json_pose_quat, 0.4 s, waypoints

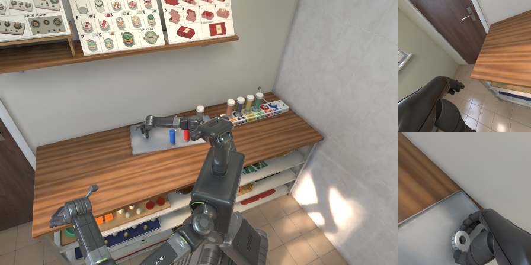R 636 -477 842, 0 0 -100, 76 -65 0, 39, tips 15 19 125, 24 73 125, 6 74 125, -10 40 66, -22 39 60. L 511 339 1109, 0 0 -100, -100 0 0, 96, tips 15 12 123, 21 -106 124, 4 -106 125, -13 -107 122, -28 -104 102. Base. Camera -81 645 2064, 20 -71 -68, -95 -31 4
{"right": {"position": [0.636, -0.477, 0.842], "rotation": [0.000, -0.909, -0.416, -0.003], "gripper": 0.039, "thumb": [0.015, 0.019, 0.125], "index": [0.024, 0.073, 0.125], "middle": [0.006, 0.074, 0.125], "ring": [-0.010, 0.040, 0.066], "little": [-0.022, 0.039, 0.060]}, "left": {"position": [0.511, 0.339, 1.109], "rotation": [0.001, 0.707, -0.707, -0.001], "gripper": 0.096, "thumb": [0.015, 0.012, 0.123], "index": [0.021, -0.106, 0.124], "middle": [0.004, -0.106, 0.125], "ring": [-0.013, -0.107, 0.122], "little": [-0.028, -0.104, 0.102]}, "base": [0.000, 0.000, 0.000]}

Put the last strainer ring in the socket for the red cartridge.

{"right": {"position": [0.637, -0.477, 0.843], "rotation": [0.001, -0.907, -0.421, -0.001], "gripper": 0.020, "thumb": [0.015, 0.023, 0.125], "index": [0.024, 0.070, 0.125], "middle": [0.006, 0.070, 0.125], "little": [-0.021, 0.039, 0.060]}, "left": {"position": [0.510, 0.339, 1.110], "rotation": [0.000, 0.707, -0.707, 0.000]}}
